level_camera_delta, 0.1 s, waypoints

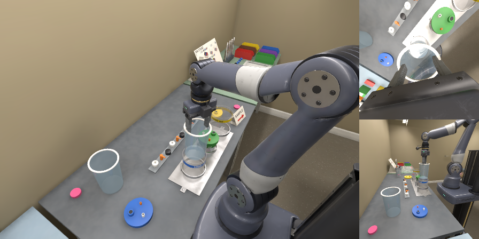R 76 473 540, 0 100 0, 87 0 49, 70. Base. Camera 1636, 1 63 78, 100 -2 0

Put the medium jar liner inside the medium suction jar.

R499540501499501500503 B500500500
